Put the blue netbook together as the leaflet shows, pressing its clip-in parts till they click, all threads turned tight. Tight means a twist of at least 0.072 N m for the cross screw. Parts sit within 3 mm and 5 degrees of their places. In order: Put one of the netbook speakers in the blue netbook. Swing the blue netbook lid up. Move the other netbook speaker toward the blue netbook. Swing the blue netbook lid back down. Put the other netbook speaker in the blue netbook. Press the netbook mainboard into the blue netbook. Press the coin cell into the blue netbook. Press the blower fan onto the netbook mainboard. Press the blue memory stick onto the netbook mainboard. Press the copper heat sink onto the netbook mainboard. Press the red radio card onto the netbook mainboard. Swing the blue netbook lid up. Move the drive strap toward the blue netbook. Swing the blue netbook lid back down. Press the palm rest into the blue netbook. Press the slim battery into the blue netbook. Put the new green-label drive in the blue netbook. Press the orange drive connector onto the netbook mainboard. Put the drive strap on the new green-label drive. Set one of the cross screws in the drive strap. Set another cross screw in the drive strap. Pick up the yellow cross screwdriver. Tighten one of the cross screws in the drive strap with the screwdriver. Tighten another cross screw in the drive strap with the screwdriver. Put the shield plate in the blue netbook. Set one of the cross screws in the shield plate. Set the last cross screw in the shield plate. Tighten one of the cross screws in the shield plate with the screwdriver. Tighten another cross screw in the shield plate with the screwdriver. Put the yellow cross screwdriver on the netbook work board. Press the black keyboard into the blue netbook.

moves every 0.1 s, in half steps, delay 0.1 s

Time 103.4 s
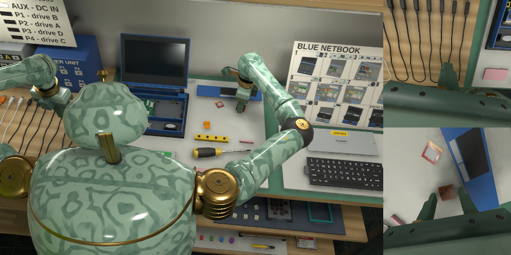C553 R553747459500600500529500596046e580694392 L399722424502600505597500476000e334673388

hold
hold
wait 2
R500498500500500500460
R500498500500500500460
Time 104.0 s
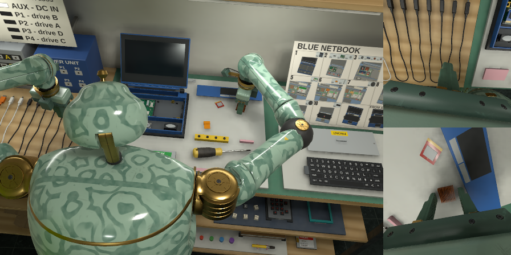C553 R553748459500600500529500596046e580695392 L399722424502600505597500476000e334673388

R499500498500500500468
hold
R499498498
R499490498
R500476500
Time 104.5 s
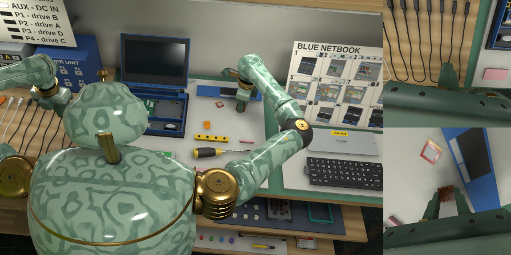C553 R553748459500600500529500596031e580695392 L399722424502600505597500476000e334673388

R497456499
R489444499
R464450499500498500500
R433466500500496500500
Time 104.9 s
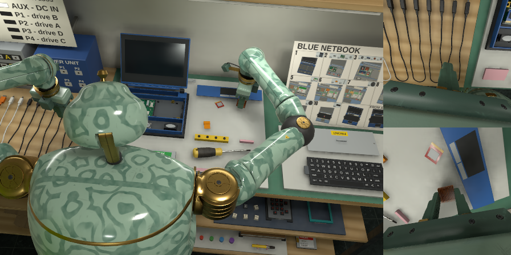C553 R552739459500600500529500596031e579690393 L399721424502600505597500476000e334673388

R402482501499494498500
R381492501500492500500
R370498501500490500500
R370498501500490500500
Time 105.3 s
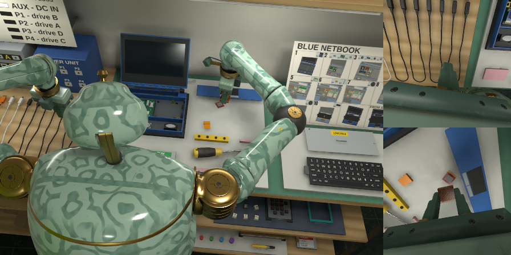C553 R530736460500600500524500597031e570688402 L399722424502600505597500476000e334673388

R370500501501490502500
R372500500501492502500
R370498501501492502500
R371498502500492500500
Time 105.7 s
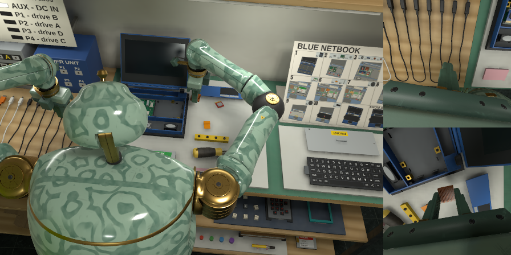C553 R503736460500600500517500598031e553686413 L399722424501600505597500476000e334673388

R371498502502490499500
R373500502503490501500
R375500501501492502500
R380504499501492502500
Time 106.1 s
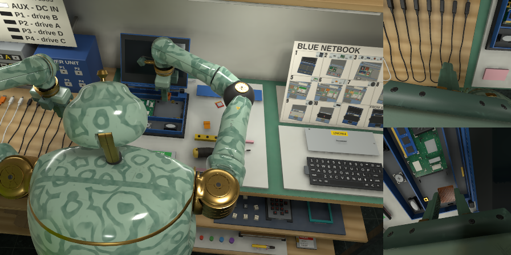C553 R479736461501600500512500599031e537685418 L399722424501600505597500476000e334673388

R408518501503494501500
R439530500503496501500
R473532500
R492526500
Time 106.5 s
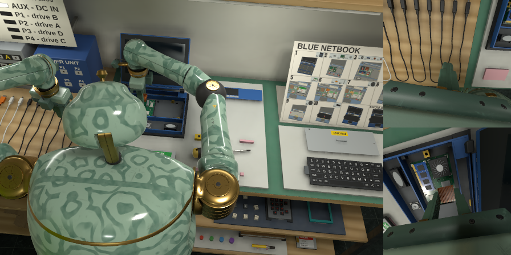C553 R458741461500600500507500600031e517689420 L399722424502600505597500476000e334673388

R501514502
hold
hold
hold
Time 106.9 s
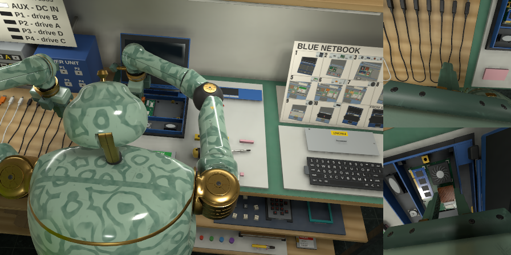C553 R458743461500600500507500600031e517690420 L399722424502600505597500476000e334673388

hold
R503500497
R503504497500498500500
R504506499
R502508499
R499508498
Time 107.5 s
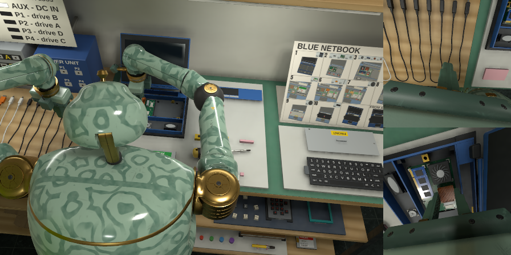C553 R458745461500600500506500600031e518691420 L399722424502600505597500476000e334673388

R499508498
R502508499
R502510499
R502514499
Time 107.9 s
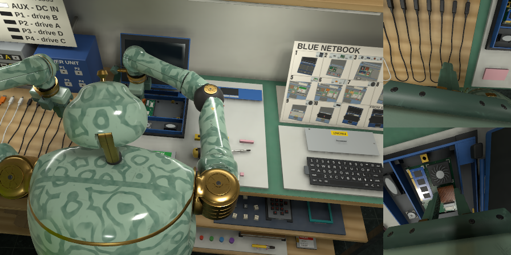C553 R458746461500600500506500600031e518692420 L399721424502600505597500476000e334673388

R502518499
R502522499
R502498499
hold
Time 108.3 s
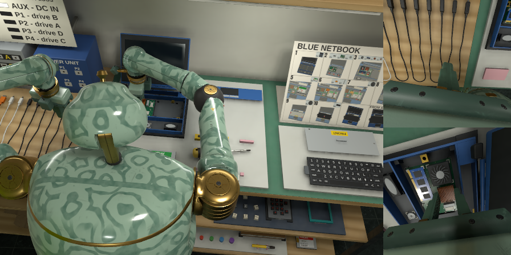C553 R458746461500600500506500600031e518692420 L399721424502600505597500476000e334673388

hold
hold
hold
hold
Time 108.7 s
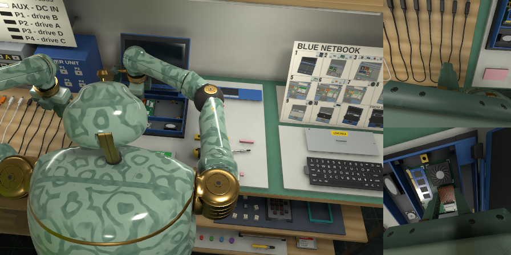C553 R458746461500600500506500600031e518692420 L399722424502600505597500476000e334673388

R502498499500500500510
R502498499500500500504
hold
hold
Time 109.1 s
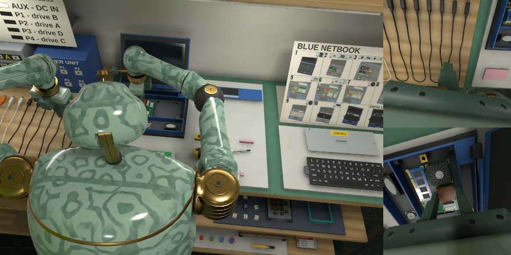C553 R458746461500600500506500600035e518692420 L399722424502600505597500476000e334673388

R499496498
R499492498
R499480498
R499464498
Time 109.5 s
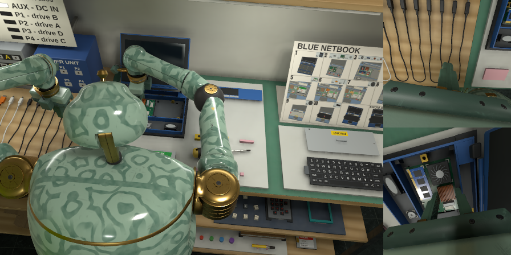C553 R458745461500600500506500600035e518691420 L399722424502600505597500476000e334673388

R508452500500504500500
R525450501499510498500
R553460502500522500500
R585478503500536500500
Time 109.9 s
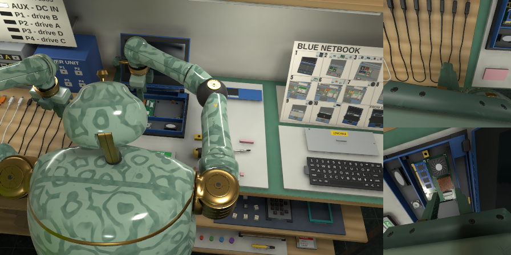C553 R461735461500600500511500599035e520686420 L399722424502600505597500476000e334673388

R611490505500546500500
R624496508500550500500
R626498507498552501500
R625498505498552501500
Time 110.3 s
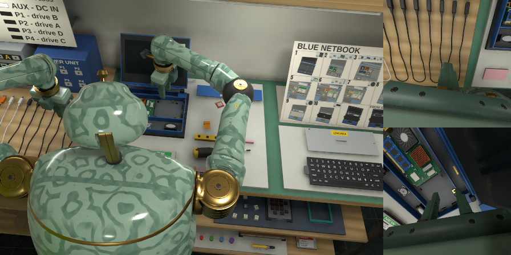C553 R485734462500600501543499590035e539682417 L399722424502600505597500476000e334673388

R625498505499552498500
R628498506499554498500
R626500507498552501500
R623500506500550500500
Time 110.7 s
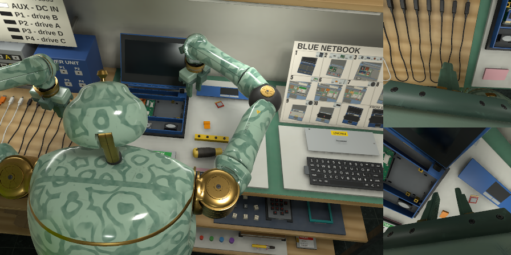C553 R514733464500600500577500563035e561680408 L399722424502600505597500476000e334673388

R606508505499544498500
R578522503499534498500
R547530502500520500500
R521526502500508500500
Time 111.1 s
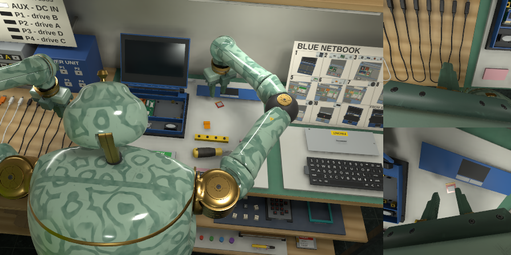C553 R531737465500600500590500543035e568681403 L399722424502600505597500476000e334673388

R506518500
hold
hold
hold
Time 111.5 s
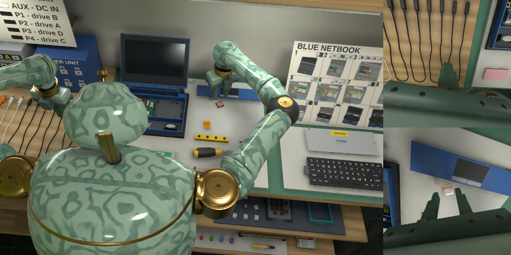C553 R533740465500600500591500541035e569684403 L399722424502600505597500476000e334673388

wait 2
R501504497500500500489
R503510495
R503522491
R503530489500498500500
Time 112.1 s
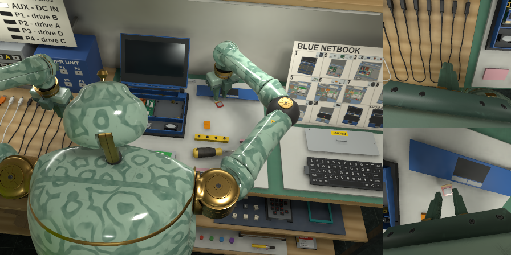C553 R533741465500600500591500541024e570684402 L399722424502600505597500476000e334673388

R503532491
R504526492
R503518495
R499510498
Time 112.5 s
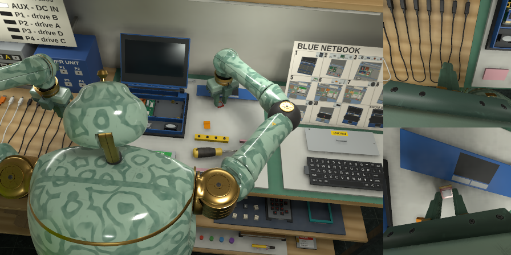C553 R534748463500600500591500542024e571688401 L399722424502600505597500476000e334673388

hold
hold
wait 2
R499500498500500500476
hold
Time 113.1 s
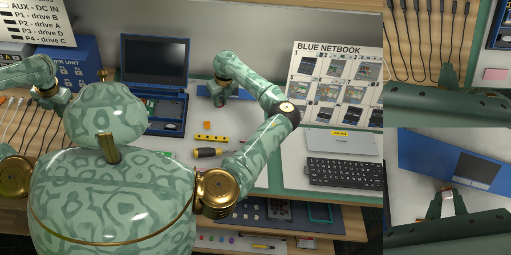C553 R533749463500600500591500542021e571688401 L399722424502600505597500476000e334673388

hold
hold
R500494500
R500484500
R500468500
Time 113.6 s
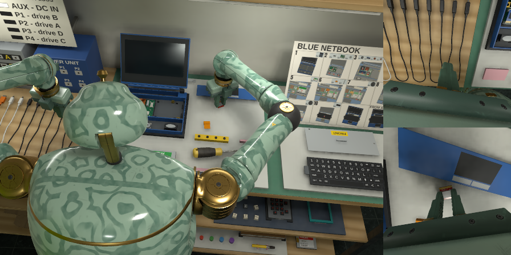C553 R533748463500600500591500542018e571688401 L399722424502600505597500476000e334673388

R497448499500498500500
R488444495500488500500
R475456493500472500500
R460474492500454500500
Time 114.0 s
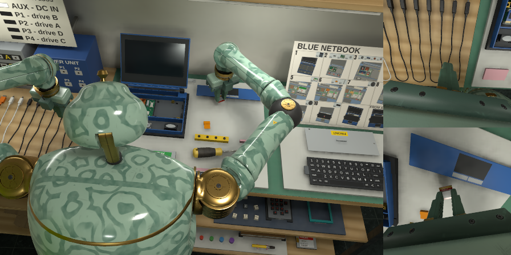C553 R532739463500600500589500545018e571684401 L399721424502600505597500476000e334673388

R445486490500440500500
R437496486500432500500
R435498485500430500500
R435500487500430500500
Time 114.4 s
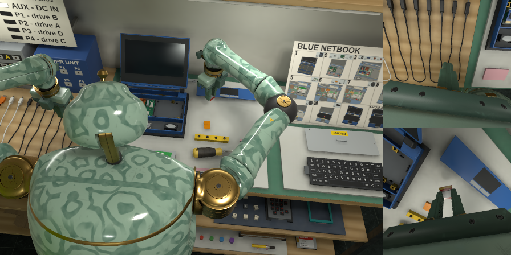C553 R522736461500600500563500577018e567684404 L399722424502600505597500476000e334673388

R435500487500428500500
R435498487500430500500
R435500487500430500500
R435500487500430500500
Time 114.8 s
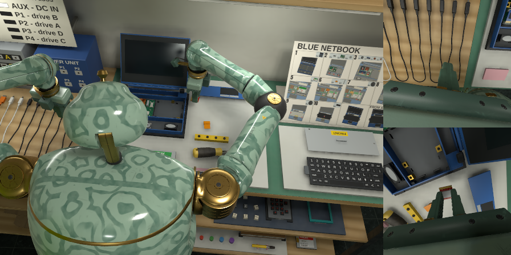C553 R508736458500600500516500599018e561686409 L399722424502600505597500476000e334673388

R435500487500430500500
R435498487503430501500
R435498487503430501500
R435500487500428500500
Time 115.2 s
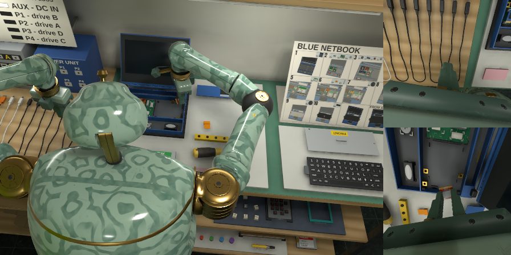C553 R492736455500600500459499591018e550690414 L399722424502600505597500476000e334673388

R435500487500430500500
R435500485500430500500
R435498487502430499500
R435498487500430500500
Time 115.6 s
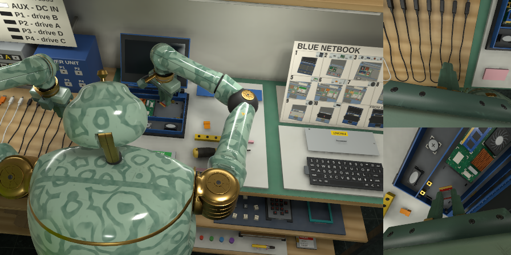C553 R480736453500600500422500563018e542693417 L399722424502600505597500476000e334673388

R437502486500430500500
R448510489500442500500
R462524491503458501500
R477532494503474501500
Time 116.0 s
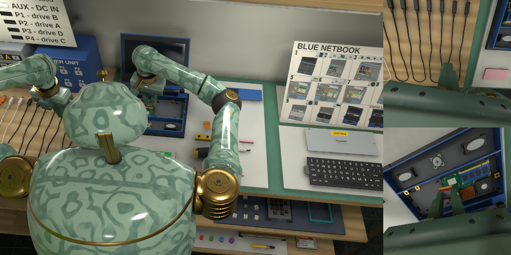C553 R467737450500600499402500519018e531697419 L399722424502600505597500476000e334673388

R490530495500488500500
R497520497
R500508500
hold
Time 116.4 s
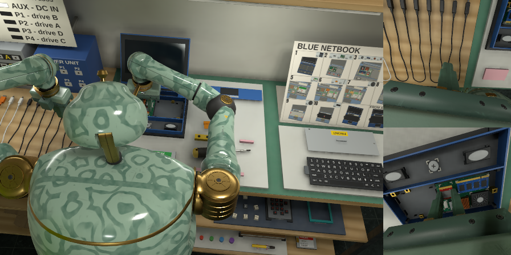C553 R464743449500600500400500507018e528702419 L399722424502600505597500476000e334673388

hold
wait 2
R499502498
R499504498500498500500
R499508498
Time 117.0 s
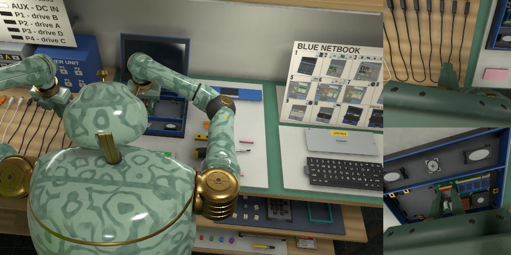C553 R464743449500600500400500507018e528703418 L399722424502600505597500476000e334673388

R501508497
R502508499
R500508500
R500510500
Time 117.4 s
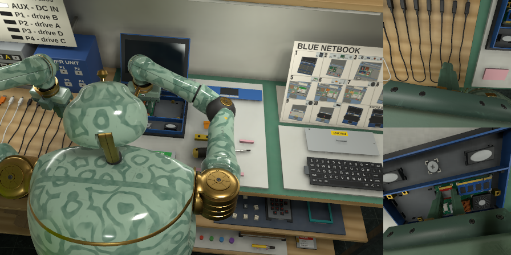C553 R464745449500600500400500506018e528704418 L399722424502600505597500476000e334673388

R499510498
R501516497
R502520499
R500500500500500500500
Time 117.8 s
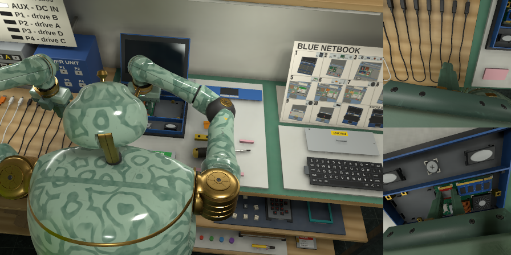C553 R464746449500600500400500506018e528704418 L399721424502600505597500476000e334673388

hold
hold
hold
hold
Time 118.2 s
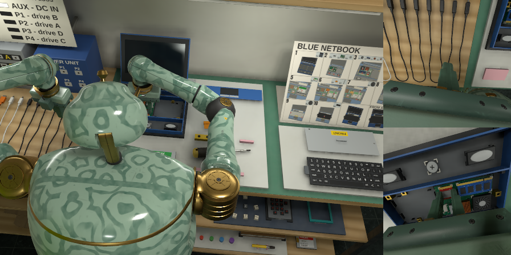C553 R464746449500600500400500506018e528704418 L399722424502600505597500476000e334673388

hold
R500498500500500500510
R500498500500500500504
hold
hold
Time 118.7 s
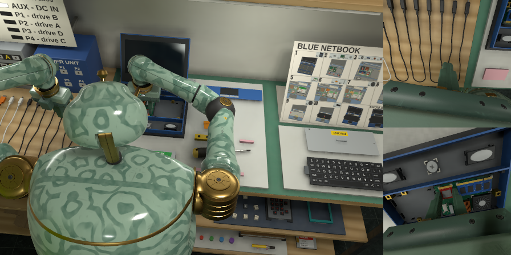C553 R464746450500600500400500506022e528704418 L399722424502600505597500476000e334673388

hold
R501494497
R501488497
R499474498
R500458500500502500500
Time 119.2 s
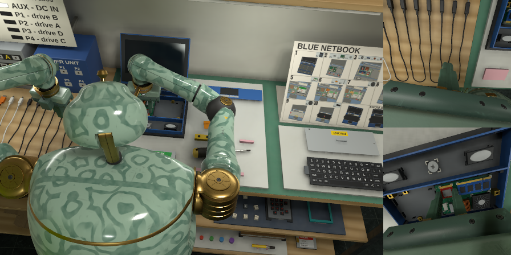C553 R464744449500600500400500506022e528703418 L399722424502600505597500476000e334673388

R506450498498508501500
R514452498496518499500
R525464499493536498500
R534476500489552497500
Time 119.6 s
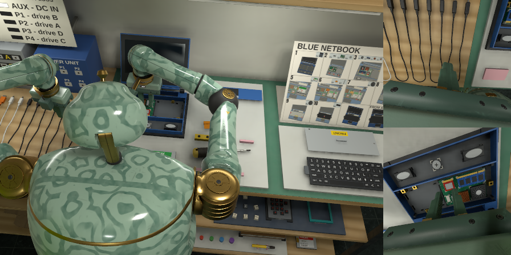C553 R467734449500600497402501521022e530693419 L399722424502600505597500476000e334673388

R540484500487562498500
R542486500487566498500
R544488499487566498500
R542488500487564498500
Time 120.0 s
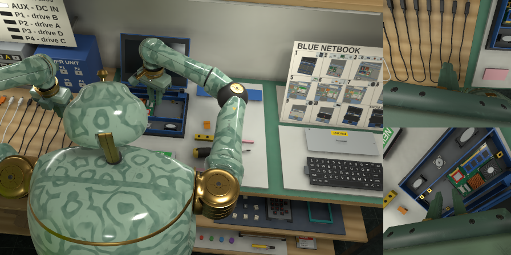C553 R476731450499599488422506562022e537686418 L399722424502600505597500476000e334673388

R542488500484566497500
R542488500484566497500
R540488500487564498500
R540488500487564498500
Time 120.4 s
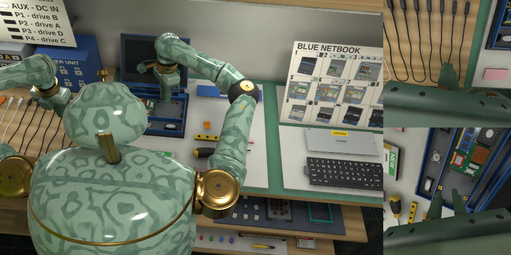C553 R483729450494598480455515588022e543682416 L399722424502600505597500476000e334673388

R540488502487564498500
R540488502487566500500
R539488503489566505500
R537488503492564509500
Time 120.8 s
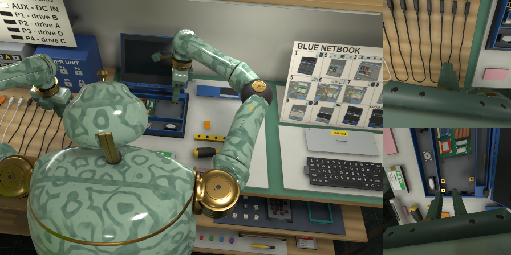C553 R492727450484596477501524597022e551678413 L399722424502600505597500476000e334673388

R537486505493564513500
R538486507496564514500
R538488507496564514500
R538488507496566514500
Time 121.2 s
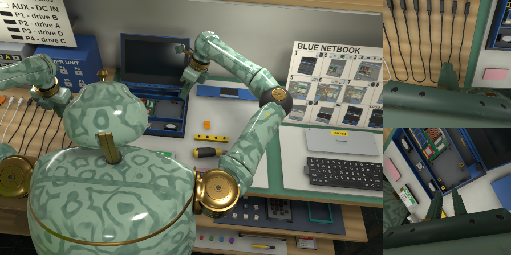C553 R500724452466593485543529585022e564678406 L399722424502600505597500476000e334673388

R538486509494566514500
R538486509496564514500
R540488508496564514500
R541488510496566514500
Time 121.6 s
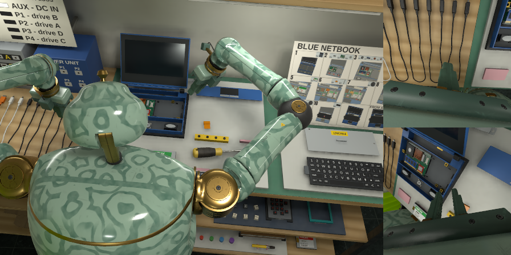C553 R508722454454589502575538555022e575679396 L399722424502600505597500476000e334673388

R541486510496562514500
R538488509498558513500
R531490507497546509500
R520494504498530507500
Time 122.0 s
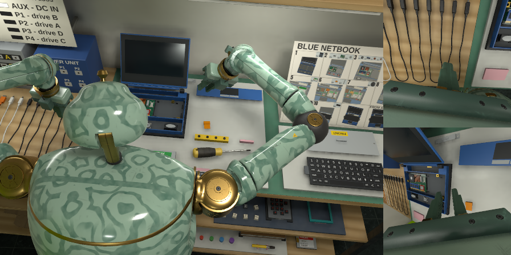C553 R517719456451584523587547513022e585679385 L399722424502600505597500476000e334673388

R509496501499516503500
hold
hold
hold
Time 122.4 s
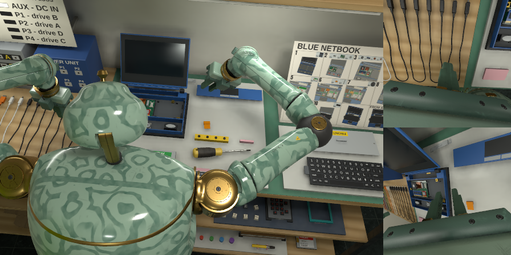C553 R518719456452584526587548507022e586679383 L399722424502600505597500476000e334673388

hold
R497500511504498505478
R493498525507498510500
R486496548512496517500
R479496567515494522500
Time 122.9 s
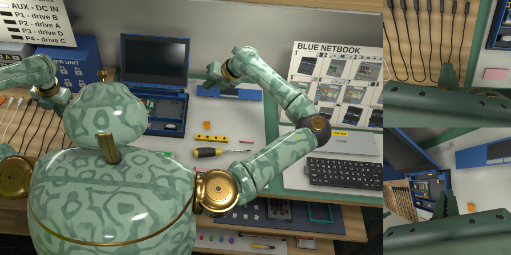C553 R517719459449581527585551509000e586680384 L399722424502600505597500476000e334673388

R478496578517494526500e477528534
R477496582520494529500e472532538
R476494583520494531500
R477496581520494529500
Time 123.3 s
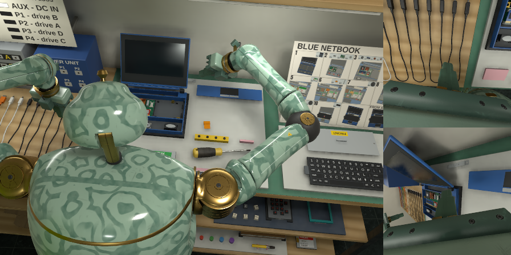C553 R512718477431565533572566521000e579689394 L399721424502600505597500476000e334673388

R475498575518496526500
R473502563515498521500e454550540
R470508545509498514500
R465516530
